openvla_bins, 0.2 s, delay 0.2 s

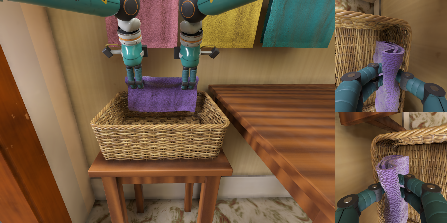R 65 -97 540, 1 64 77, 2 77 -64, 4, tips 0 -11 144, 12 9 145, -12 10 145. L -100 -99 535, 0 64 77, 0 -77 64, 3, tips 0 11 143, 12 -9 145, -12 -9 146. Base. Head 0 24. Camera 956, 0 -91 -41

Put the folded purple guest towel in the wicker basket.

128 137 136 130 128 128 0 128 128 128 128 128 128 128 128 128 128 136 136 130 128 128 0 128 128 128 128 128 128 128 128 128 128 128 128 128 128
